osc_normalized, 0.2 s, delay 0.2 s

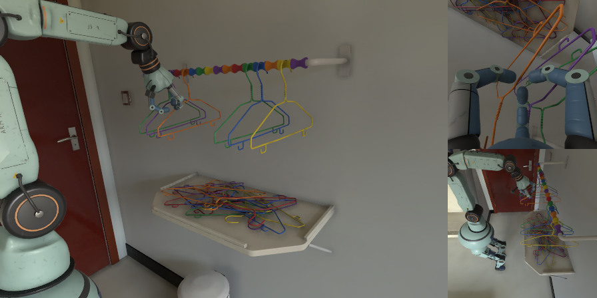R 425 9 386, 49 7 -87, -2 100 7, 22, tips 0 -19 133, 16 9 133, -16 10 133. Base. Camera -181 -710 490, 74 62 -27, 63 -78 -7

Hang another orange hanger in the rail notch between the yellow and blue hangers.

[0.032, -0.167, -0.029, -0.041, 0.121, -0.064, 0.69, 0.000, 0.000, 0.000, 0.000, 0.000, 0.000, 0.000, 0.000, 0.000, 0.000, 0.000, 0.000]
